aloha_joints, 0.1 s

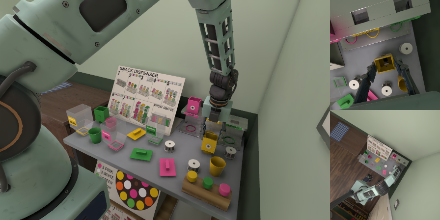R joints 30 48 7 95 -2 28 -24, 559 -217 85, 17 0 -99, 1 -100 0, 55. Torso joints 388. Base. Camera -32 -270 506, 80 37 -48, 45 -89 5
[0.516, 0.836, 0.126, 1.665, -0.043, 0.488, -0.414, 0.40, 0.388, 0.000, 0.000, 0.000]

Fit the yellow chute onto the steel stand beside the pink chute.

[0.518, 0.778, 0.131, 1.667, -0.039, 0.542, -0.412, 0.33, 0.389, 0.000, 0.000, 0.000]
